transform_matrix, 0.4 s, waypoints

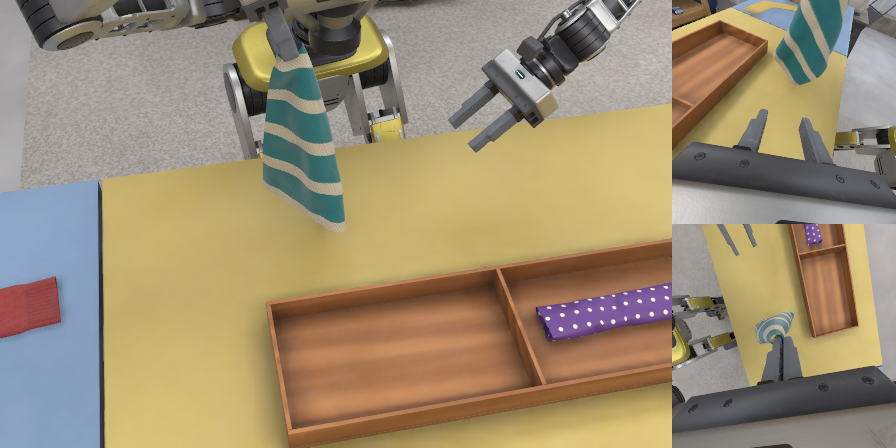R 372 -186 351, 22 26 -94, 97 -18 17, 2. L 386 78 140, 8 -83 -55, -99 -10 0, 45. Base. Camera 1155 -414 973, -61 23 -76, 35 94 0
right matrix: 0.124 0.968 0.216 0.372 0.947 -0.180 0.264 -0.186 0.295 0.172 -0.940 0.351; gripper: 0.002
left matrix: 0.057 -0.995 0.084 0.386 -0.544 -0.102 -0.833 0.078 0.837 0.002 -0.547 0.140; gripper: 0.045
base: 0.000 0.000 0.000

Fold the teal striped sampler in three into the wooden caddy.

right matrix: 0.161 0.963 0.214 0.372 0.944 -0.213 0.252 -0.186 0.288 0.162 -0.944 0.364; gripper: 0.004
left matrix: 0.014 -1.000 0.019 0.384 -0.547 -0.023 -0.837 0.038 0.837 0.002 -0.547 0.128; gripper: 0.051
